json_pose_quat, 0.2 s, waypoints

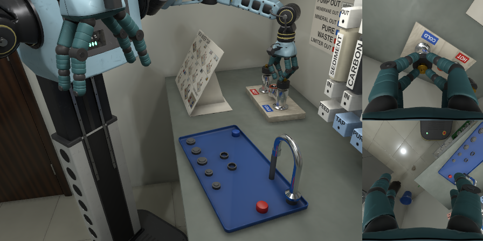R 366 -187 445, 0 0 -100, 0 100 0, 112, tips 19 -66 131, 19 66 131, -19 66 131, -19 -66 131. L 394 562 172, 0 0 -100, -96 29 0, 11, tips 19 14 131, 19 -13 131, -19 -14 131, -19 14 131. Base. Camera 717 -435 586, -56 66 -51, 79 61 -7
{"right": {"position": [0.366, -0.187, 0.445], "rotation": [0.001, 0.000, -1.000, 0.000], "gripper": 0.112, "thumb": [0.019, -0.066, 0.131], "index": [0.019, 0.066, 0.131], "middle": [-0.019, 0.066, 0.131], "ring": [-0.019, -0.066, 0.131]}, "left": {"position": [0.394, 0.562, 0.172], "rotation": [0.000, -0.594, 0.804, 0.000], "gripper": 0.011, "thumb": [0.019, 0.014, 0.131], "index": [0.019, -0.013, 0.131], "middle": [-0.019, -0.014, 0.131], "ring": [-0.019, 0.014, 0.131]}, "base": [0.000, 0.000, 0.000]}

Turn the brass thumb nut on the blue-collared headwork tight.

{"left": {"position": [0.396, 0.561, 0.172], "rotation": [0.000, -0.655, 0.755, 0.000], "gripper": 0.012, "index": [0.019, -0.014, 0.131]}}
